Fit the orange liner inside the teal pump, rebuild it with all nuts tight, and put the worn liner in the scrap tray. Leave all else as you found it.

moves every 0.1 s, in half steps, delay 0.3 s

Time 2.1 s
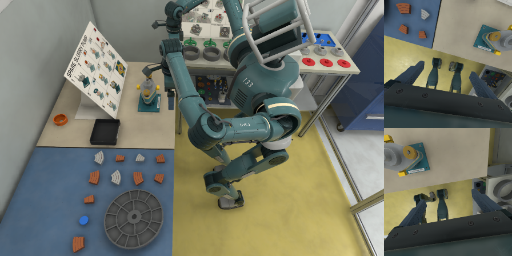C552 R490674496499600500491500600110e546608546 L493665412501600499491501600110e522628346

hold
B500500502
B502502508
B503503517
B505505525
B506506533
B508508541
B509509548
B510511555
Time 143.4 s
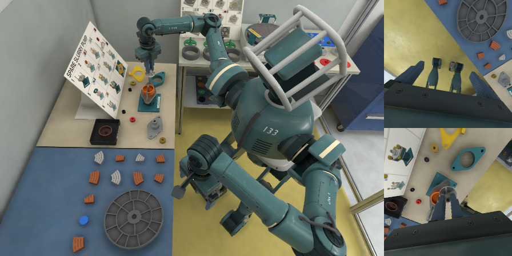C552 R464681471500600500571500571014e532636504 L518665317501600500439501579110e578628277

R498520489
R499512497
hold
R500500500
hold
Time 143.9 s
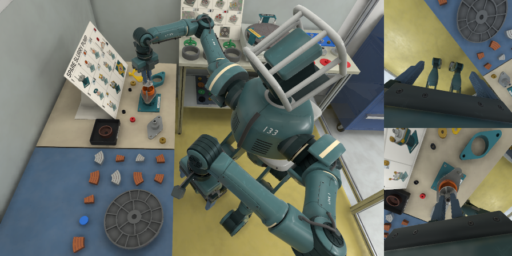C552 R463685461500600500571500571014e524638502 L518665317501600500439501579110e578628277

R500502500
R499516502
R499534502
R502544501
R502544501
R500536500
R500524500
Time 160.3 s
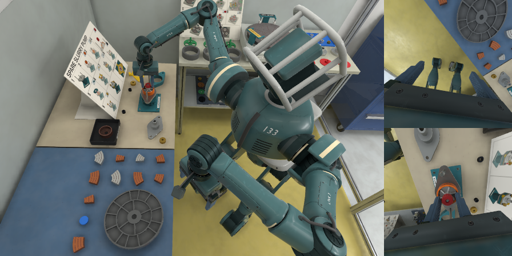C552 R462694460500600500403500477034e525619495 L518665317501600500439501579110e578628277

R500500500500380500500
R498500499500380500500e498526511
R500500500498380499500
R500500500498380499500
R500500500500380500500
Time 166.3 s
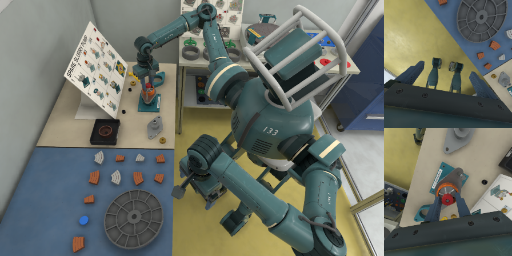C552 R462694461500600500433500426034e525624498 L518665317501600500439501579110e578628277

R500500500497386501500
R500500500498386499500
R500500500500384500500
R500500500500384500500e498522506
R500500500500386500500
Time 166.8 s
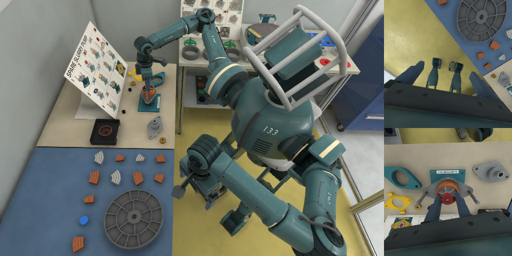C552 R462694460500600500533500406034e525629500 L518665317501600500439501579110e578628277

R498500499498384499500
R500500500500384500500
R500500500500386500500
R500498500498386499500e499514504
R500500500498384499500
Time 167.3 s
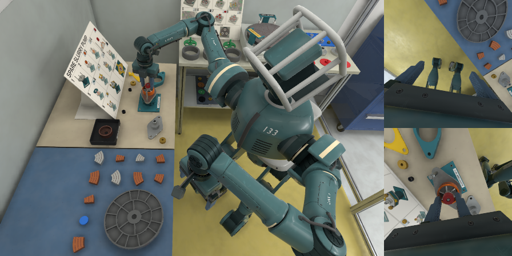C552 R462694460500600500599500485034e524634501 L518665317501600500439501579110e578628277

R500500500500384500500
R500500500500392500466e498514503
R498500499500432500500
R500500500500474500500
hold
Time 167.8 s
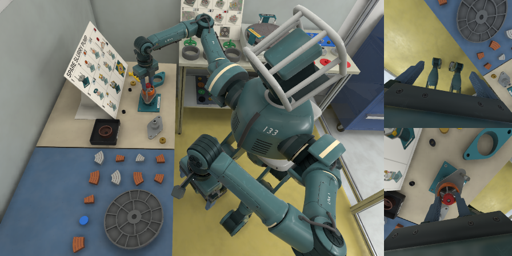C552 R462694461500600500560500580034e524637502 L518665317501600500439501579110e578628277

R499500497500510500500
R499500497500552500500
R499500497500596500500
R499500497500616500500
R498500496500620500500e499492497
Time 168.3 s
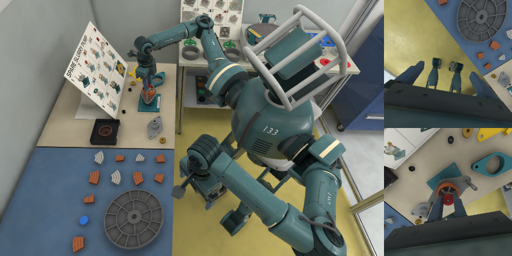C552 R462694461500600500535500594024e524638503 L518665317501600500439501579110e578628277

R498500496500624500500
R498500496500624500500
R498500496502622501500
R498500496502622501500e498488496
R496500495499624502500
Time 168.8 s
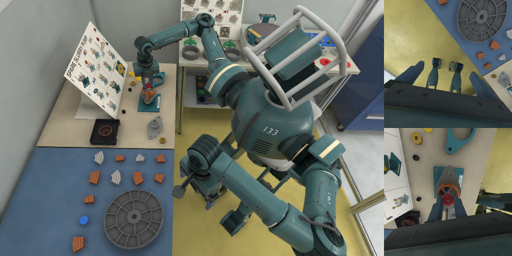C552 R463694461500600500598500521024e525635502 L518665317501600500439501579110e578628277

R495500497499622502500
R495502497501622503500
R495502497502624501500e499484494
R495502497502624501500
R494502498502624501500
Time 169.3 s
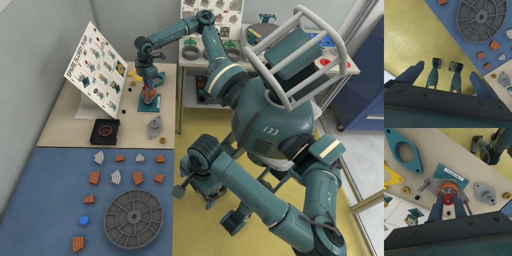C552 R463694461501600500561500421024e525631501 L518665317501600500439501579110e578628277

R496502499502624501500
R496502499503622502500e501480491
R496502499503622502500
R496502499502622501500
R497502501502626501500
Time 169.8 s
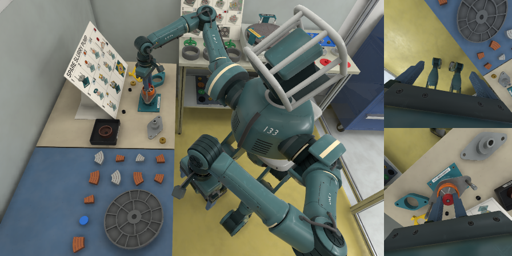C552 R463694461501600499455500411024e525625499 L518665317501600500439501579110e578628277

R497502501500620500500
R498502499500576500500
R498502499500528500500
hold
hold
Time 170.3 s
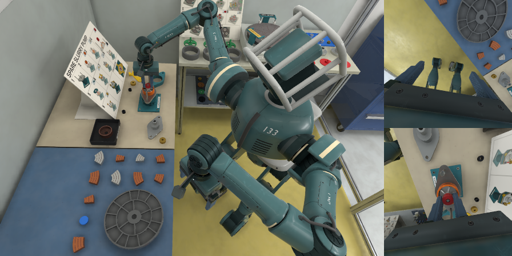C552 R462694461500600500400500499025e526618495 L518665317501600500439501579110e578628277

R497502501500554500500e496492495
R499502502501596498500
R499500502501572498500
R500500500500526500500
hold
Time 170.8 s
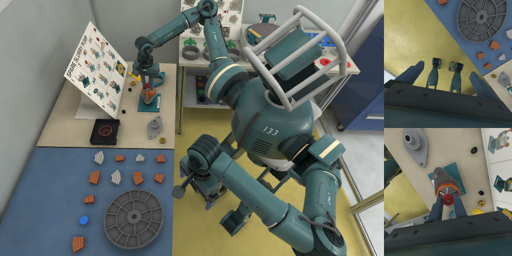C552 R462694460500600500403500525025e525617494 L518665317501600500439501579110e578628277

hold
R500500500500504500513
hold
hold
hold
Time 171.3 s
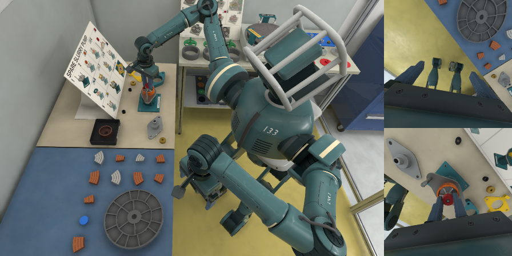C552 R462694460500600500415500553024e525614493 L518665317501600500439501579110e578628277

R500498500
R500488500
R499474502500500500540
R499458504500498500540
R500450514500498500540
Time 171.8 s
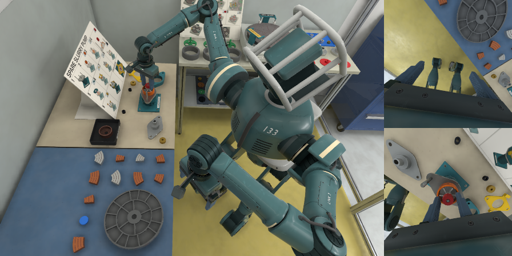C552 R462694460500600500416500554037e525614492 L518665317501600500439501579110e578628277

R504466537500500500535
R508488560500498500500e533506512
R510504582500496500500e535512516
R513514595500496500500e536514514
R514540601500494500500
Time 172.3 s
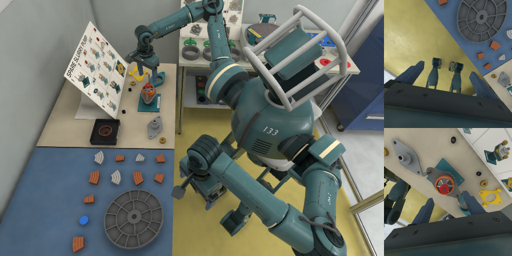C552 R463684466500600500416500554075e530612492 L518665317501600500439501579110e578628277

R514570598500494500500
R513588593501496498500
R512594583503496499500
R507586558e489534517
R505572532
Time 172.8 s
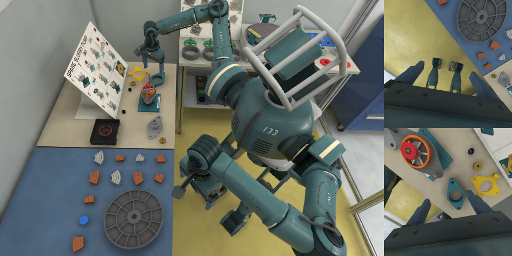C552 R467695492500600499413500550087e538617497 L518665317501600500439501579110e578628277

R503552514500500500500
R501532503
hold
R500504500
R500500500
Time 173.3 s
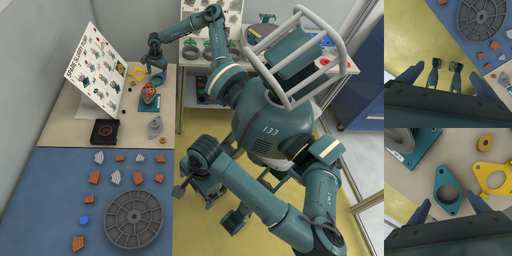C552 R468715503500600500412500548087e535625500 L518665317501600500439501579110e578628277

hold
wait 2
R498516499
R498530499
R498532499
R500522500500500500460
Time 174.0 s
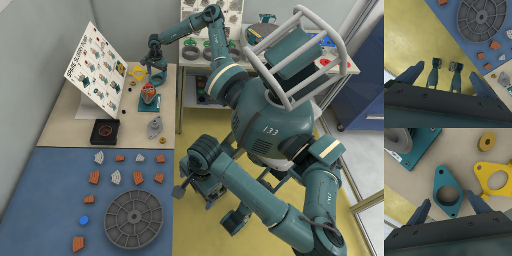C552 R468716503500600500412500548087e534625500 L518665317501600500439501579110e578628277

R500510500500500500460
R500502500500500500460
R500500500500500500460
R500500500500500500490
R500500500500500500490
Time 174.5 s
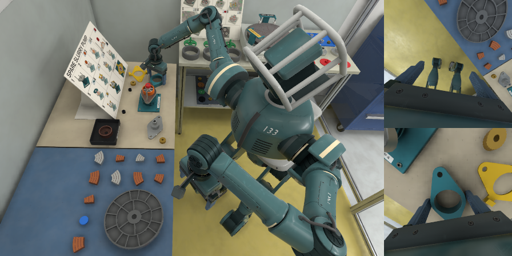C552 R468722503500600500412500548078e531627501 L518665317501600500439501579110e578628277

R500498500500500500490
R500482500
R500460500
R502428501e529480496
R500400500e536474493
R498386499e536470490
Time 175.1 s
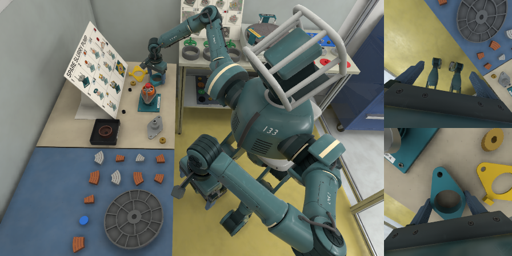C552 R468719503500600500412500548075e532626501 L517665317501600500439501579110e578628277

R499386494500498500500e527470489
R496396473500490500500
R492414447500482500500
R488450417500472500500
R485480393500462500500
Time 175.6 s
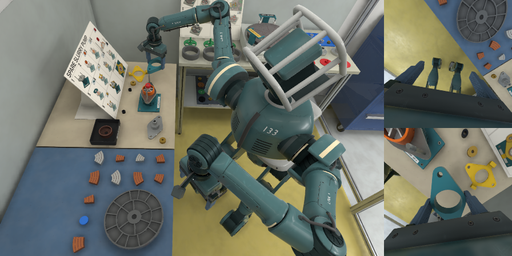C552 R468692502500600500412500547075e540619498 L517665317501600500439501579110e578628277

R483498385500456500500
R485500386497456501500
R487498397497462501500e457514500
R489500416500472500500
R494506448500484500500
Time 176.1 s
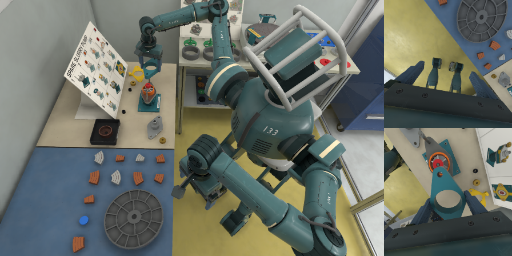C552 R464683476500600501401500516075e536615496 L517665317501600500439501579110e578628277

R498512474497492501500
R498508492
hold
hold
R501516498
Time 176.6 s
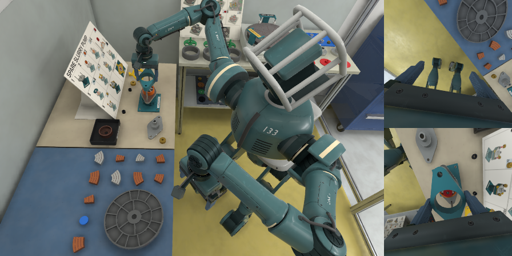C552 R462685461500600500400500497075e528617495 L518665317501600500439501579110e578628277

R501534498
R501544498
R501546498
R501548498
R500546500
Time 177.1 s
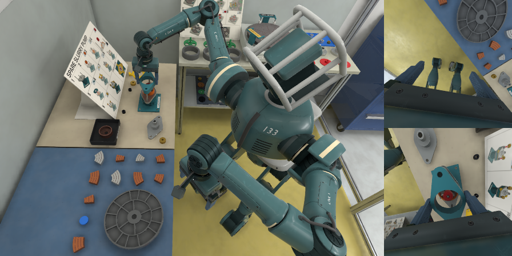C552 R462690460500600500400500498075e527618495 L517665317501600500439501579110e578628277

R500536500
R500522500
R502508501
R502502501
hold
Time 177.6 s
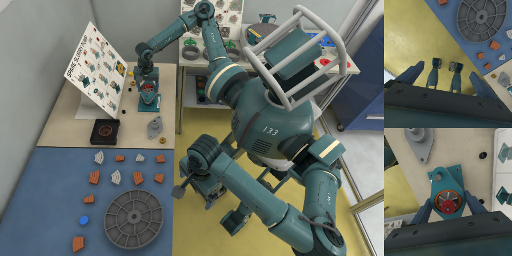C552 R462701460500600500400500498075e523620495 L517665317501600500439501579110e578628277

hold
R500504500500500500512
hold
hold
hold
R500492500
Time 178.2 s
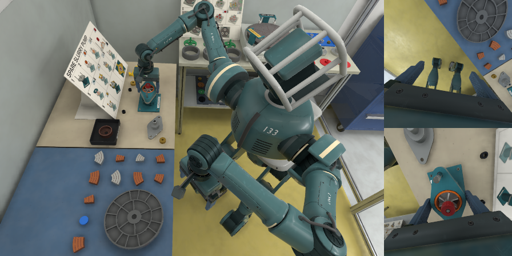C552 R462702460500600499400500498084e523621495 L518665317501600500439501579110e578628277

R500478500
R500456500
R500432500e519492501
R498430506502494501460e519494503
R497448512500486500460
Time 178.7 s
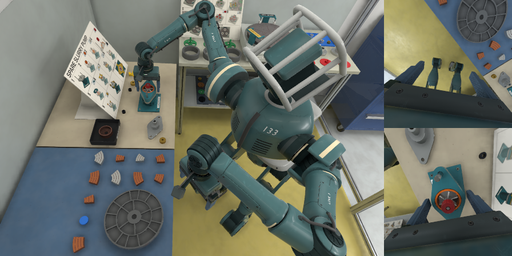C552 R462699460500600500400500498087e523620495 L518665317501600500439501579110e578628277

R493472532500466500460
R488490557500442500460
R484498581500426500466
R483500594500420500500
R481504600501418498500
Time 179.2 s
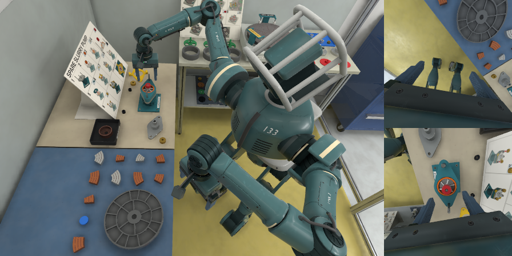C552 R461686465499600500402499479063e528619496 L518665317501600500439501579110e578628277

R480508602501418498500e500534514
R480526602500418500500
R480554602500418500500
R480580602500418500500
R481596600502418501500
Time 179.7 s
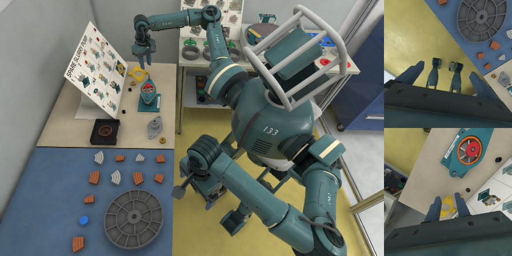C552 R457687491500600499442500419033e531626500 L518665317501600500439501579110e578628277

R484596588501424503500
R488586569502432501500
R491564542502450501500e480536501
R495540518502476501500
R497522505
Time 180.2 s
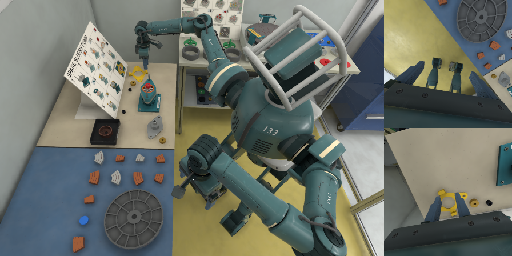C552 R453709517500600499511499401033e525637502 L518665317501600500439501579110e578628277

R498510499
R501502498500500500500
hold
R500500500
R500508500
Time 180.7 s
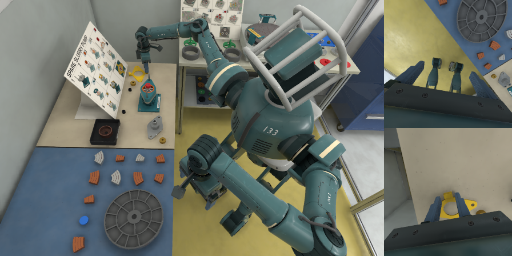C552 R452717521500600500527500404033e521642502 L518665317501600500439501579110e578628277

R500520500
R500526500
R500522500
R500514500500500500467
hold
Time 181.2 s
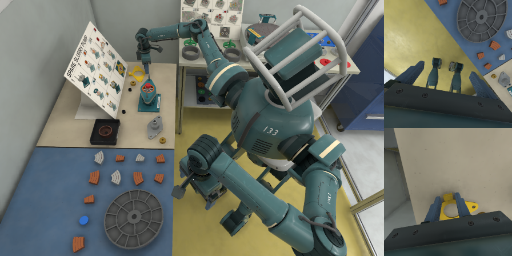C552 R452720521500600500528500404033e521643502 L518665317501600500439501579110e578628277

hold
hold
hold
hold
R500492500
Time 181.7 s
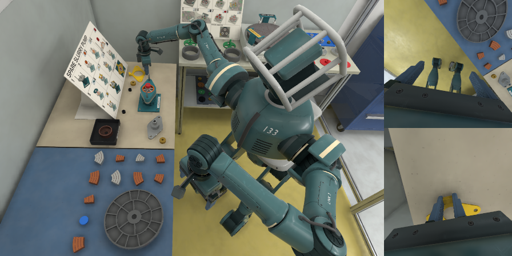C552 R452723521500600500528500404021e520644502 L518665317501600500439501579110e578628277

R500476500
R501450496
R505420489
R512400467500502500500
R523392441500506500500e545464504
R531394417500508500500
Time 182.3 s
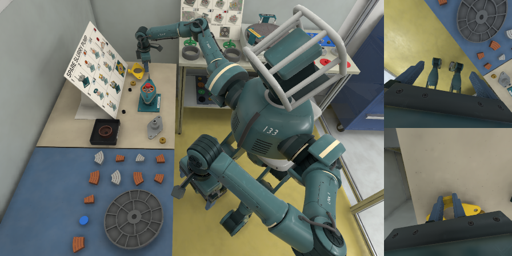C552 R452715520500600500528500404021e521642502 L517665317501600500439501579110e578628277

R537398405500512500500
R540420397498514499500
R541454395498516499500
R541482395498518499500
R541494395498518499500e514490497
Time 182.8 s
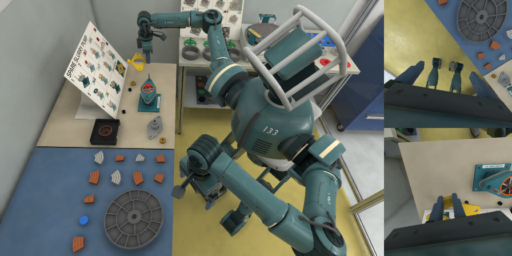C552 R459687501499600501520501402021e533631503 L518665317501600500439501579110e578628277

R541500395498514499500
R538502400497510501500
R532502413497508501500
R523502436498506499500
R513504463497504498500
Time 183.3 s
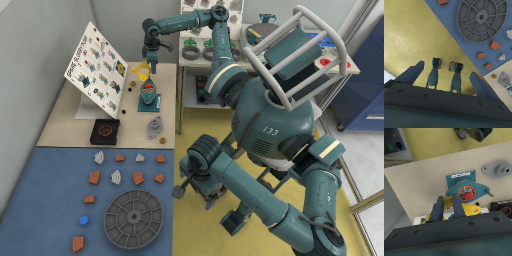C552 R470683473500600501507501400021e539626501 L518665317501600500439501579110e578628277

R506508484
R502508497
R500506500
hold
hold
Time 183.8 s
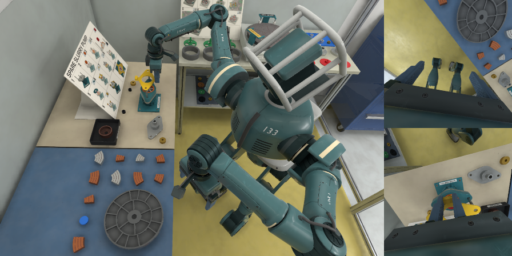C552 R474684461500600500503500400021e537624501 L518665317501600500439501579110e578628277

hold
R502512501
R504526501500502500500
R503534499
R500538500
R500540500
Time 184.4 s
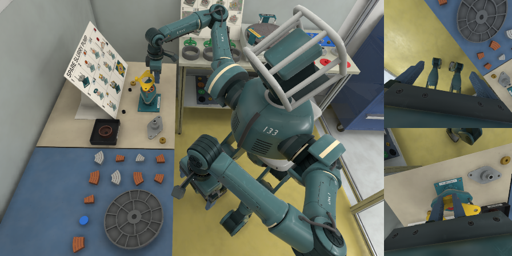C552 R474685461500600500503500400021e537625501 L518665317501600500439501579110e578628277

R500536500
R500526500
R500516500
hold
R501502498
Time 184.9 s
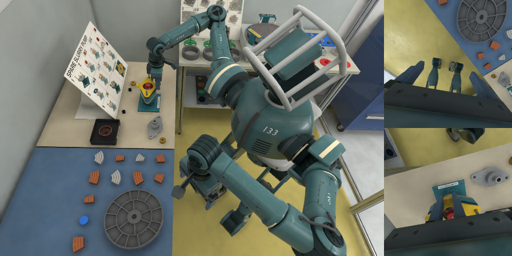C552 R475695461501600500502500400021e536625501 L518665317501600500439501579110e578628277

hold
hold
R500502500500500500512
hold
hold
hold
